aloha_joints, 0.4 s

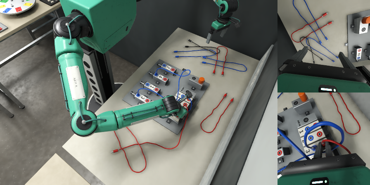R joints 63 38 -81 95 82 -50 -24, 615 -63 79, 15 57 -81, 97 -26 0, 11. L joints 98 68 -104 102 -88 83 -170, 556 431 210, -1 0 -100, -39 -92 1, 110. Torso joints 737. Base. Camera 725 -598 956, -34 46 -82, 81 59 -1
[1.716, 1.195, -1.820, 1.783, -1.539, 1.448, -2.959, 1.00, 1.091, 0.656, -1.413, 1.655, 1.425, -0.876, -0.417, 0.10, 0.737, 0.000, 0.000, 0.000]

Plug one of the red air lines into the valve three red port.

[1.715, 1.194, -1.821, 1.782, -1.539, 1.447, -2.959, 1.00, 1.095, 0.656, -1.416, 1.658, 1.417, -0.880, -0.411, 0.24, 0.737, 0.000, 0.000, 0.000]
